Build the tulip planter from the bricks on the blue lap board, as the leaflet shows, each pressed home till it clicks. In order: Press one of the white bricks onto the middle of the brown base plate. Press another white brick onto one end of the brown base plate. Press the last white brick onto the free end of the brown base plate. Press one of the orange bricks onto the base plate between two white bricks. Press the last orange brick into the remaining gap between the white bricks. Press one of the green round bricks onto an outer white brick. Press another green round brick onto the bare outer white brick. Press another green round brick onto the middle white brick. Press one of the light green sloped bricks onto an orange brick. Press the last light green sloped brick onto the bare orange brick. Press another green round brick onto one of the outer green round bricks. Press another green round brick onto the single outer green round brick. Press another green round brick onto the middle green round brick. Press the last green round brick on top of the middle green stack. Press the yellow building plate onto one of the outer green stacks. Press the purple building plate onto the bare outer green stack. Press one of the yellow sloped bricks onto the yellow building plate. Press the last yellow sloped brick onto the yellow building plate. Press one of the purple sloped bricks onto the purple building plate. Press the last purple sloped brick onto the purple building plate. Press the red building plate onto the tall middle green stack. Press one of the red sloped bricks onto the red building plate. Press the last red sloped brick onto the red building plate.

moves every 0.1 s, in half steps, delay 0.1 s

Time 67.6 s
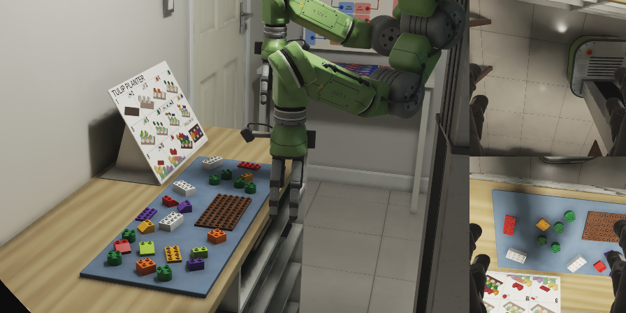C521 R529619683500600500485500401126t518426647i518574647m482574647r482426647e602581687 L528635544500600500515500599126t518574647i518426647m482426647r482574647e587594589

R502500500 L502498500
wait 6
B500502499
B502511494
B504524487
R499498494 B507537480
B509546476
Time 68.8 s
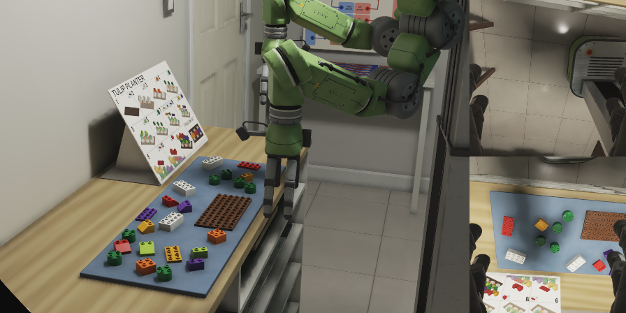C521 R529619680500600499483499401126t518426647i518574647m482574647r482426647e601581683 L525634542500600499517501598126t518574647i518426647m482426647r482574647e584594586

B510551473
L497504494 B510551473
B509546476
Le500516500 B507536481
B504523487
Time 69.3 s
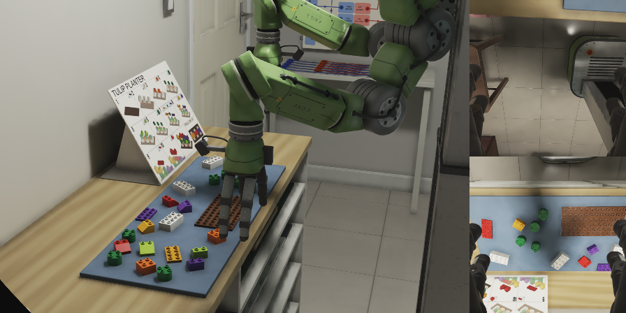C521 R523619661500600501474501403126t518426647i518574647m482574647r482426647e597581660 L506635524500600501526499597126t518574647i518426647m482426647r482574647e571594565

hold
hold
hold
hold
Le495516497
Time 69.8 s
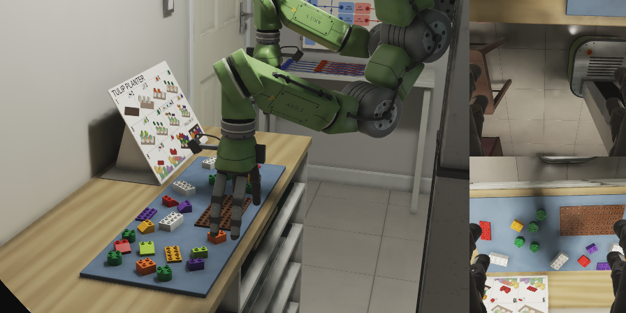C521 R523619661500600500472500404126t518426647i518574647m482574647r482426647e596581655 L505634524500600500528500596126t518574647i518426647m482426647r482574647e568595560

hold
hold
hold
hold
hold
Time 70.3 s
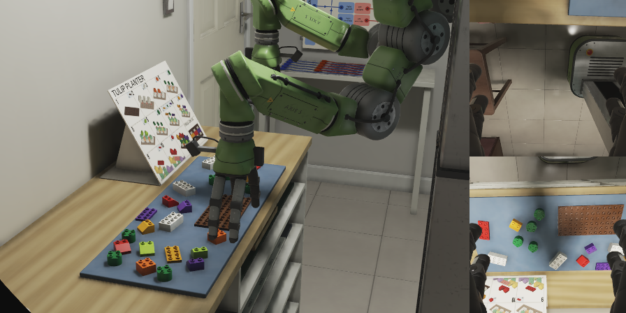C521 R522619660500600500472500404126t518426647i518574647m482574647r482426647e595581655 L504635523500600500528500596126t518574647i518426647m482426647r482574647e567596560

L501496512500514500500
R501500502 L497496519500532500500
R501500502 L494496531500554500500e507500502
R499502504e496510501 L490496540500572500500e509502504
R500502508e494510502 L490494546500580500500e509498502
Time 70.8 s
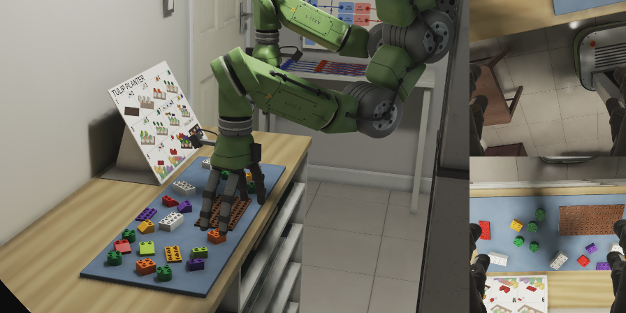C521 R522619661500600500472500404126t518426647i518574647m482574647r482426647e595581655 L503634529500600500560500580126t518574647i518426647m482426647r482574647e569595561

R499502511 L490492548500580500500e509494502
R499502513 L493492550500580500500e506496500
R499504513 L492494548502582499500e504498499
R498504515 L490494546502582499500e501496498
R498506515 L490492546502580499500e499494498
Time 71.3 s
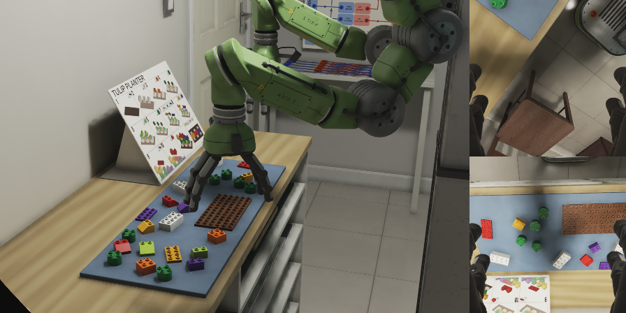C521 R522620664500600500472500404126t518426647i518574647m482574647r482426647e594582655 L500632542500600499598500519126t518574647i518426647m482426647r482574647e570594561

R498506515 L490492548500580500500e499498498
R498506517 L490494548500580500500e497500497
R498504517 L490494548502580499500e495498497
R498504515 L492494546502580499500e493496498
R498504515 L492492546502582499500e493498498
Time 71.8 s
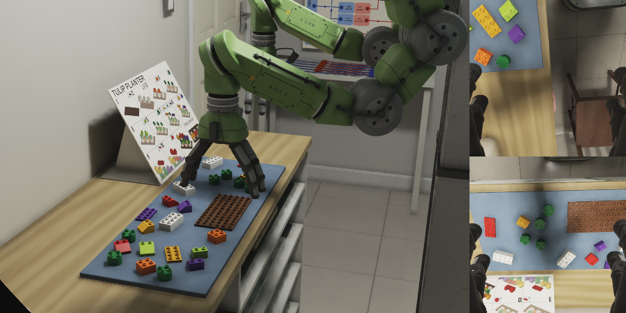C521 R520622668500600500473500404126t518426647i518574647m482574647r482426647e592583655 L497631554500600499586499449126t518574647i518426647m482426647r482574647e569593560

R497504513 L490492546502582501500e489498499
R499502511 L490492546502580501500e487498499
R499502511 L490494548500580500500e485498500
R500502508 L492494548500580500500e484498502
R500502508 L492494548500580500500e484498502
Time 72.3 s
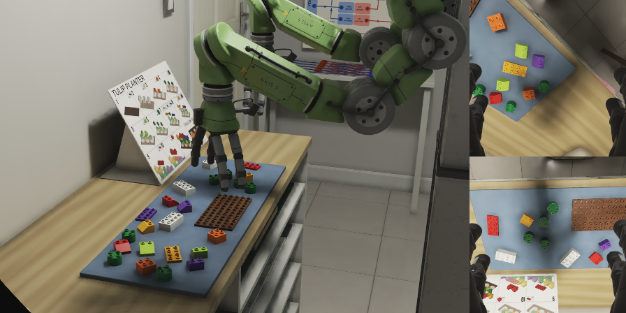C521 R520623671500600500472500404126t518426647i518574647m482574647r482426647e591584655 L494629567500600499530499405126t518574647i518426647m482426647r482574647e566593560

R502502506 L491492544500578500500e486490504
R501500504 L493494541502572499500
R501500502 L494494531502556499500
L497496519500536500500
L501496510501516502500
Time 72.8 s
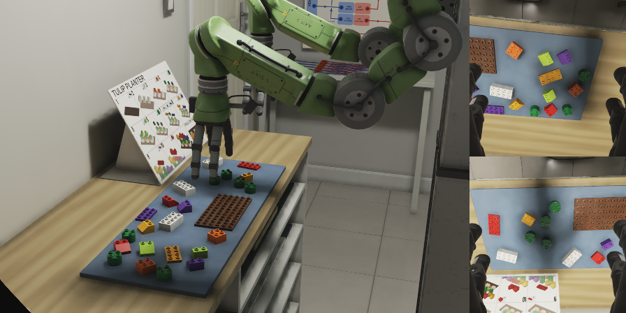C521 R519623672500600500472500404126t518426647i518574647m482574647r482426647e591584656 L492628576500600499474499403126t518574647i518426647m482426647r482574647e563590561

hold
L502500499
L501498498500500500500
hold
hold
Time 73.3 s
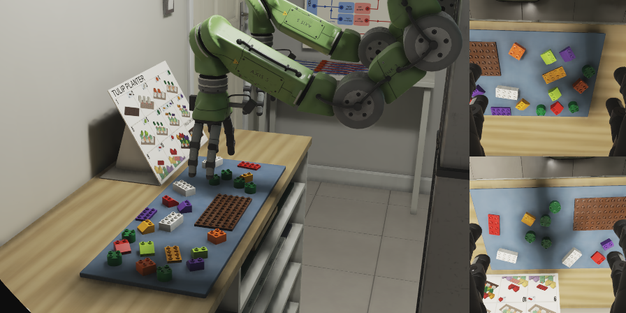C521 R519623672500600500472500404126t518426647i518574647m482574647r482426647e591583656 L492628576500600499472499404126t518574647i518426647m482426647r482574647e563590561

L502500499
hold
R504498499
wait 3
R502502499 L502502499
R502514499e500516500 L502514499e500516500
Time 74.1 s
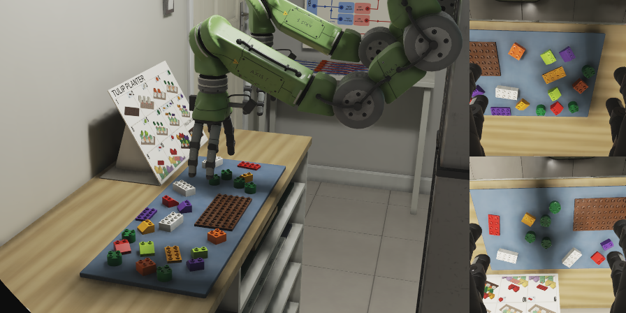C521 R520623672500600500472500404126t518426647i518574647m482574647r482426647e591584655 L492628576500600499472499404126t518574647i518426647m482426647r482574647e563590561

R502530499e500532500 L502530499e500532500
R502544499e502544499 L502544499e500544500
R502554499e502552499 L502554499e502552499
R502552499e502552499 L502552499e500552500
R502546499e500548500 L502546499e500548500
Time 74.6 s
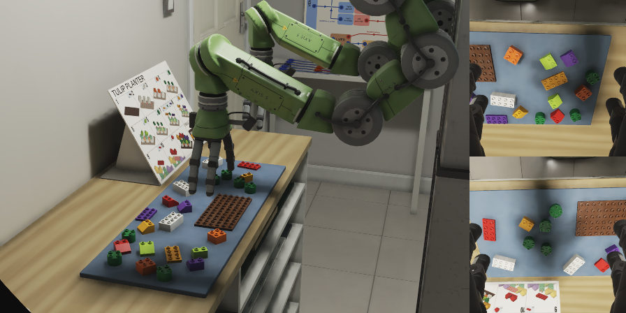C521 R520635672500600500473500404126t518426647i518574647m482574647r482426647e591595655 L492640576500600499472499404126t518574647i518426647m482426647r482574647e563602561

R502544499e500546500 L502544499e500546500
R502546499e502546499 L502546499e500546500
R502542499e500544500 L502544501e500544500
R502536499e500540500 L502536501e500538500
R502524499e498532501 L502524499e498530499
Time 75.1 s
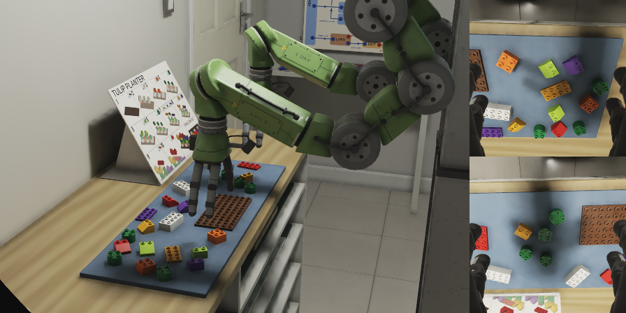C521 R520646672500600500472500404126t518426647i518574647m482574647r482426647e591604655 L492651576500600499472499404126t518574647i518426647m482426647r482574647e563611561

R502510499e500516500 Le498516499
Re502502499
hold
Re500502500 Le500500500
hold
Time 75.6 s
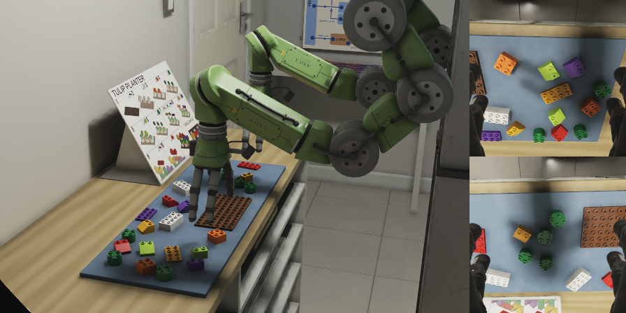C521 R520648672500600500472500404126t518426647i518574647m482574647r482426647e591608656 L492653576500600499472499404126t518574647i518426647m482426647r482574647e563615561

R499500504500496500500t500504500i500496500m500496500r500504500 L499500504500496500500t500496500i500504500m500504500r500496500
R489498520500486500500t500509500i500491500m500491500r500509500 L492498515500484500500t500490500i500510500m500510500r500490500
R473500538500470500500t500512500i500488500m500488500r500512500 L481498530500468500500t500488500i500512500m500512500r500488500
R455506564501452502500t500510500i500489500m500489500r500511500 L467502548500448500500t500490500i500511500m500511500r500489500
R443516580501438502500t500507500i500489500m500489500r500511500 L457510563502434499500t500493500i500511500m500511500r500489500
